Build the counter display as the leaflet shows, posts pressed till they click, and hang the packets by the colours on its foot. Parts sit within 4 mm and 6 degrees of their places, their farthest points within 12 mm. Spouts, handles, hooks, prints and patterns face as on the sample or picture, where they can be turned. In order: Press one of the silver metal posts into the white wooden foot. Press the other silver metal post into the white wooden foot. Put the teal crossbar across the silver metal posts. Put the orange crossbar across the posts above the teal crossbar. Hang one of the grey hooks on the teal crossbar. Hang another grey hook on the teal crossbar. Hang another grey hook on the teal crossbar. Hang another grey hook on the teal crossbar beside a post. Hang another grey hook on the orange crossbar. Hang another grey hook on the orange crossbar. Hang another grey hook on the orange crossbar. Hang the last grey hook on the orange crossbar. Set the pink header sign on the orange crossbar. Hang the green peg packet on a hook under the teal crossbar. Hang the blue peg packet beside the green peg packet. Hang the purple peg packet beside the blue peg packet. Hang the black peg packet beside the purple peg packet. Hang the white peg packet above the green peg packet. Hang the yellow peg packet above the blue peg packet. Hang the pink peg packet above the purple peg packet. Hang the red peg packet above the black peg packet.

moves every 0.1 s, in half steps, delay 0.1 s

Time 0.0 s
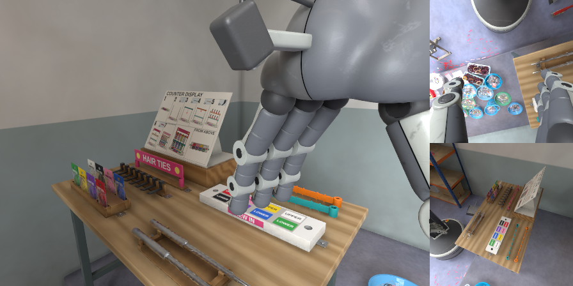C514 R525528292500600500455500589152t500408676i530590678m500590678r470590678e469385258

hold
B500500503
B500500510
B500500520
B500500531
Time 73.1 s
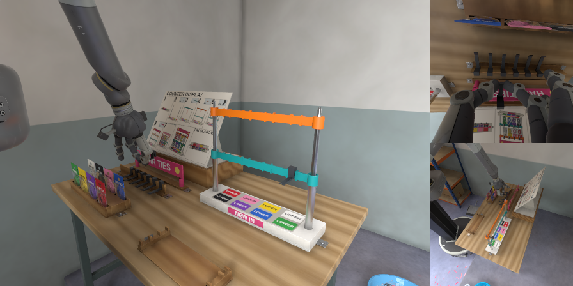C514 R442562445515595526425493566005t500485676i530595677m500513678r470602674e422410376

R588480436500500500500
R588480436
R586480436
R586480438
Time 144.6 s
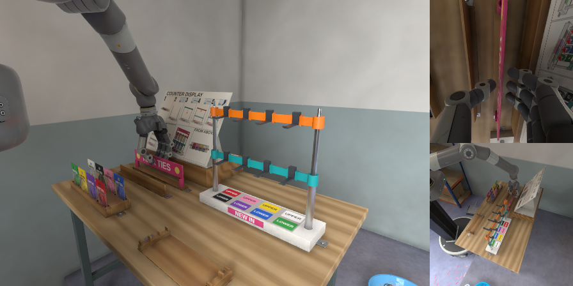C514 R441572480506600507567491573020t500477676i530520678m500520678r470520678e431449393

Ri500496500m500496500r500494500
Rt500505500i500496500m500496500r500494500
Rt500505500i500496500m500496500r500494500
Rt500505500i500496500m500496500r500494499
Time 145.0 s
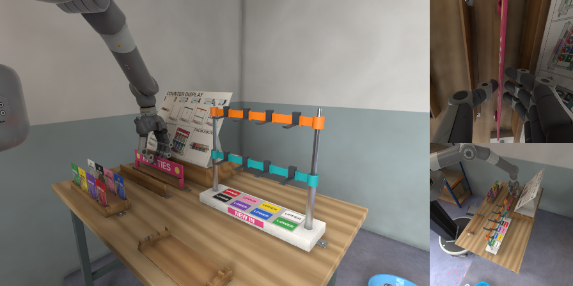C514 R441572480506600507567491573009t500483676i530515678m500515678r470513678e431449393

Rt500505500i500496500m500496500r500494499
Rt500502500i500496500m500496500r500498500
Rt500499500i500496500m500496500r500500499
Ri500495500m500495500r500500499
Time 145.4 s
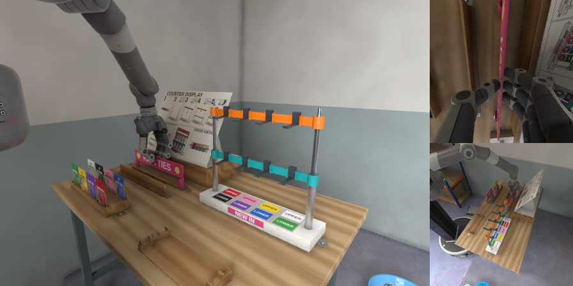C514 R441572480506600507567491573003t500485676i530511678m500511678r470511678e431449393

Rt500502499i500501500m500501500r500499499
Rt500515494i500495498m500495498r500492498
Rt500528486i500489494m500489494r500486494
Rt500534480i500483492m500483492r500481492
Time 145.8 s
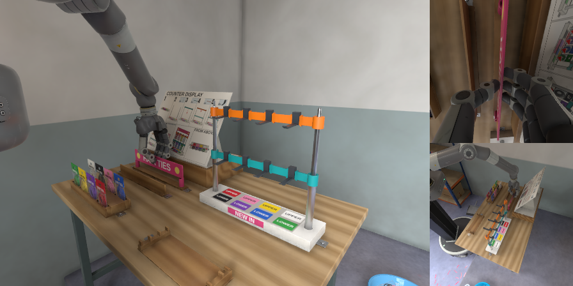C514 R441572480506600507567491573000t500487675i530510678m500510678r470510678e431449393

R500496500r500481491
R500484500i500483492m500483492
R500466500
R505442493
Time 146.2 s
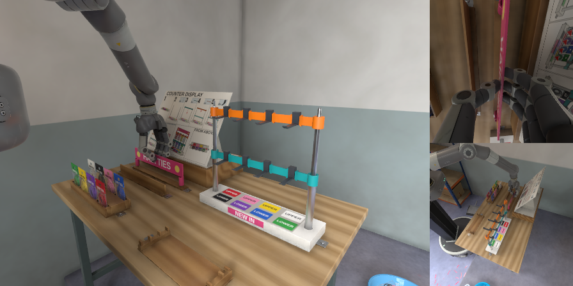C514 R441569480506600507567491573000t500488675i530510677m500510677r470509678e431446392

R510422485
R517408476
R522400470
R524396469
